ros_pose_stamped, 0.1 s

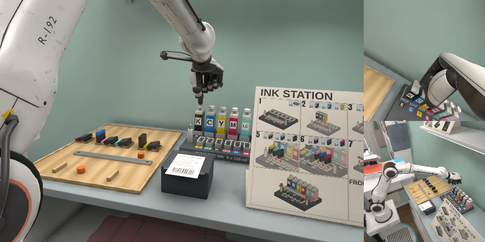R 830 -107 166, 23 -3 -97, 97 -4 23, 0, tips 30 62 114, 25 66 176, 8 62 105, -14 57 94, -32 55 85. Base. Camera -72 -251 347, 93 23 -28, 24 -97 2
pose: {position: {x: 0.8302, y: -0.1074, z: 0.1658}, orientation: {x: 0.716, y: 0.688, z: 0.075, w: 0.092}}
gripper: {position: 0.0000}
thumb: {thumb_x: 0.0300, thumb_y: 0.0622, thumb_z: 0.1143}
index: {index_x: 0.0247, index_y: 0.0664, index_z: 0.1763}
middle: {middle_x: 0.0083, middle_y: 0.0617, middle_z: 0.1052}
ring: {ring_x: -0.0144, ring_y: 0.0569, ring_z: 0.0938}
little: {little_x: -0.0316, little_y: 0.0551, little_z: 0.0848}
base: {forward: 0.0000, left: 0.0000, turn_left: 0.000}

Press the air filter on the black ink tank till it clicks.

pose: {position: {x: 0.8286, y: -0.1067, z: 0.1599}, orientation: {x: 0.716, y: 0.689, z: 0.071, w: 0.085}}
thumb: {thumb_x: 0.0299, thumb_y: 0.0623, thumb_z: 0.1144}
index: {index_x: 0.0238, index_y: 0.0687, index_z: 0.1771}
middle: {middle_x: 0.0083, middle_y: 0.0617, middle_z: 0.1051}
ring: {ring_x: -0.0145, ring_y: 0.0575, ring_z: 0.0935}
little: {little_x: -0.0308, little_y: 0.0551, little_z: 0.0844}
base: {forward: -0.0001, left: 0.0000, turn_left: 0.000}
